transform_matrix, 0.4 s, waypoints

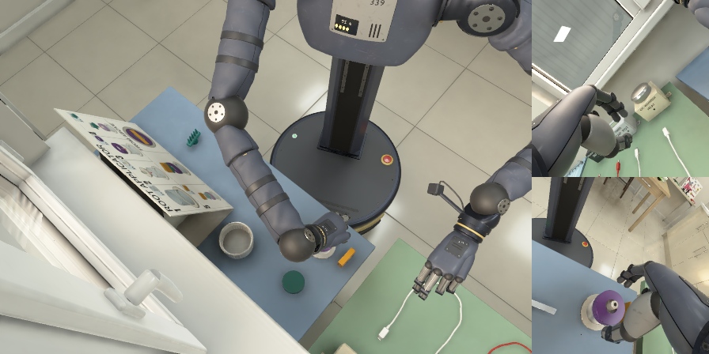R 476 45 86, 0 0 -100, -84 54 0, 76, tips 15 1 124, 24 92 125, 6 92 125, -10 40 66, -21 39 59. L 548 280 173, 53 -5 -85, -76 41 -50, 26, tips 14 -26 124, 23 -67 125, 6 -67 125, -10 -40 66, -21 -39 60. Base. Camera 809 60 1144, -38 -17 -91, -31 95 -5
right matrix: -0.541 -0.841 0.003 0.476 -0.841 0.541 0.002 0.045 -0.003 -0.002 -1.000 0.086; gripper: 0.076; thumb: 0.015 0.001 0.124; index: 0.024 0.092 0.125; middle: 0.006 0.092 0.125; ring: -0.010 0.040 0.066; little: -0.021 0.039 0.059
left matrix: -0.372 -0.760 0.532 0.548 -0.910 0.412 -0.047 0.280 -0.184 -0.502 -0.845 0.173; gripper: 0.026; thumb: 0.014 -0.026 0.124; index: 0.023 -0.067 0.125; middle: 0.006 -0.067 0.125; ring: -0.010 -0.040 0.066; little: -0.021 -0.039 0.060
base: 0.000 0.000 0.000

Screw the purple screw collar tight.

right matrix: -0.541 -0.841 0.004 0.475 -0.841 0.541 0.002 0.046 -0.004 -0.002 -1.000 0.065; gripper: 0.073; thumb: 0.015 0.003 0.124; index: 0.024 0.090 0.125; middle: 0.006 0.090 0.125; ring: -0.010 0.040 0.065
left matrix: -0.372 -0.760 0.533 0.548 -0.910 0.413 -0.046 0.280 -0.185 -0.502 -0.845 0.173; thumb: 0.015 -0.026 0.124; ring: -0.010 -0.040 0.065
